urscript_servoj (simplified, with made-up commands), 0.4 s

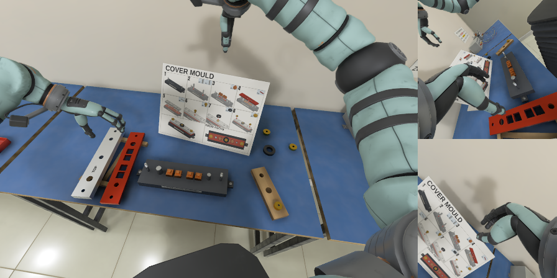R joints 89 53 -47 88 100 -128 111, 601 -211 372, 3 -1 -100, 92 -39 4, 18, tips 12 24 105, 20 55 106, 5 55 106. L joints 65 52 -43 79 144 -96 -29, 518 155 204, -9 -15 -99, 7 99 -16, 71, tips 13 3 105, 20 -81 105, 5 -81 105. Torso joints 259. Base. Head -16 45. Camera 129 -22 580, 60 -19 -78, -27 -96 3
right: servoj([1.5568, 0.9183, -0.8199, 1.5365, 1.7465, -2.2361, 1.9411])
right: rq_move(197)
right: set_thumb([0.012, 0.024, 0.105])
right: set_index([0.020, 0.055, 0.106])
right: set_middle([0.005, 0.055, 0.106])
left: servoj([1.1403, 0.9082, -0.7554, 1.3874, 2.5105, -1.6719, -0.5139])
left: rq_move(30)
left: set_thumb([0.013, 0.003, 0.105])
left: set_index([0.020, -0.081, 0.105])
left: set_middle([0.005, -0.081, 0.105])
set_torso([0.259])
set_base([0.000, 0.000, 0.0000])
set_head([-0.2767, 0.7808])

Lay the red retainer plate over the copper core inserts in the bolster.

right: servoj([1.5584, 0.9189, -0.8197, 1.5365, 1.7484, -2.2373, 1.9417])
right: rq_move(196)
right: set_thumb([0.013, 0.023, 0.105])
right: set_index([0.020, 0.054, 0.106])
right: set_middle([0.005, 0.054, 0.106])
left: servoj([1.1029, 0.7910, -0.8207, 1.2390, 2.4106, -1.7501, -0.7837])
left: rq_move(29)
left: set_thumb([0.013, 0.003, 0.104])
set_base([0.000, 0.000, 0.0004])
